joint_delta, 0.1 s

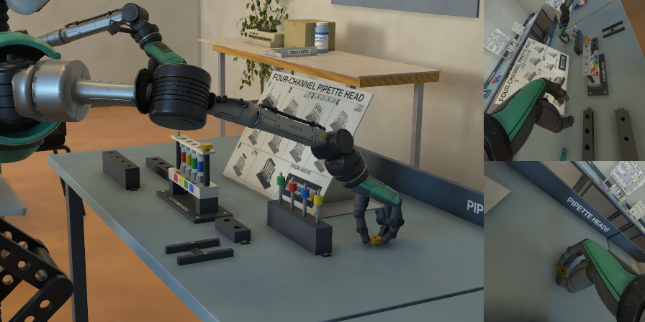R joints 102 44 -121 57 88 -34 33, 694 -389 18, 0 0 -100, 98 -19 0, 21, tips 15 26 124, 24 61 125, 6 63 125, -10 40 62, -21 40 56. L joints 89 69 -65 106 106 -72 -24, 490 219 217, 0 -1 -100, -49 87 -1, 33, tips 15 -23 125, 23 -71 125, 6 -71 126, -10 -40 66, -21 -39 60. Torso joints 230. Base. Camera -206 -1621 548, 43 87 -24, 90 -44 0

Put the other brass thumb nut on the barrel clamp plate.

R521511504520494481503485t500503500i500498499m500498499r500501499l500500499 L500501500501500500500501t500500500m500500500r500500500l500500500 B500500500
